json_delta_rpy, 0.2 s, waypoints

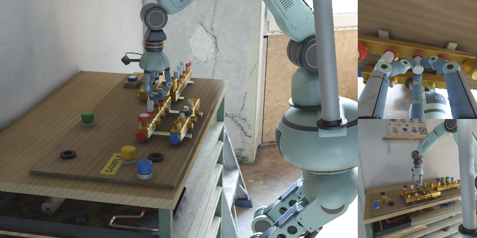R 435 200 111, 0 0 -100, -35 -94 -1, 13, tips 0 -14 146, 13 8 145, -12 7 146. Base. Camera 3 1830 700, 20 -91 -37, -98 -21 0

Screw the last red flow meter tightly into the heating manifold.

{"arm": {"position": {"x": 0.2, "y": 0.5, "z": 0.1}, "rotation": {"roll": 0.3, "pitch": -0.1, "yaw": -26.3}, "grip": 0.00, "thumb": {"thumb_x": 0.0, "thumb_y": 0.5, "thumb_z": -1.0}, "index": {"index_x": -1.5, "index_y": -0.5, "index_z": -1.0}, "middle": {"middle_x": 1.5, "middle_y": -0.9, "middle_z": -1.0}}, "base": {"forward": -0.1, "left": 0.0, "turn_left": 0.0}}
